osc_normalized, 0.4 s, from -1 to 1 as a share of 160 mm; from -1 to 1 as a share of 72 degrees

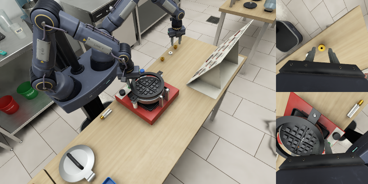R 360 93 986, 0 3 -100, -79 -62 -1, 16. L 300 632 891, 0 0 -100, 64 77 0, 44. Base. Camera 848 -299 1692, -47 41 -78, 76 64 -12

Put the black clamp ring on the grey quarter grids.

[0.005, -0.001, -0.024, 0.016, 0.013, 0.000, 1.00, 0.000, 0.000, 0.000, 0.000, 0.000, 0.000, 0.21, 0.000, 0.000, 0.000]
